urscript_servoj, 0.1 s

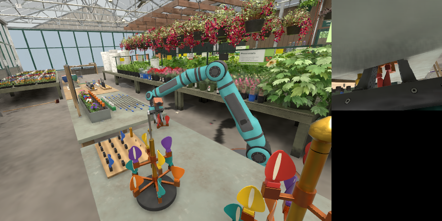R joints 83 25 92 25 97 -145, 242 -675 20, 35 57 -75, -85 53 0, 38. Base. Camera 1072 18 509, -75 -56 -35, -58 81 -5
servoj([1.4439, 0.4396, 1.6004, 0.4402, 1.6901, -2.5386])
rq_move(166)
set_base([0.000, 0.000, 0.0000])

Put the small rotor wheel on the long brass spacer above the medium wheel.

servoj([1.4440, 0.4387, 1.6003, 0.4425, 1.6894, -2.5384])
rq_move(255)
set_base([0.000, 0.000, -0.0001])
